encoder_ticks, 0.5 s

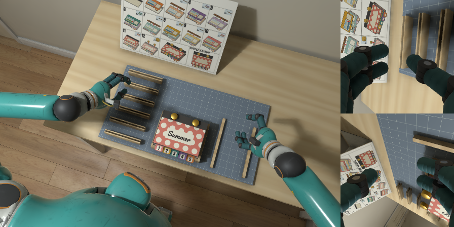R joints 62 98 -67 124 -95 27 42, 462 -280 961, 53 43 -73, -83 7 -56, 45, tips 0 -32 146, 12 30 146, -12 31 147. L joints 56 71 -52 137 36 -63 79, 467 147 976, 69 -33 -64, -69 -2 -73, 20, tips 0 19 146, 12 -18 147, -12 -18 147. Torso joints 478. Base. Camera 165 -121 1839, 29 10 -95, 31 -95 0
2750,3165,1283,3459,969,2352,2527,45,0,-32,146,12,30,146,-12,31,147,2681,2851,1461,3608,2459,1337,2948,20,0,19,146,12,-18,147,-12,-18,147,478,0,0,2048

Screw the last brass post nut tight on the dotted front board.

2715,3194,1284,3420,1172,2284,2242,45,0,-32,146,12,30,146,-12,31,147,2681,2850,1461,3608,2459,1336,2949,20,0,20,146,12,-18,147,-12,-18,147,478,0,0,2048
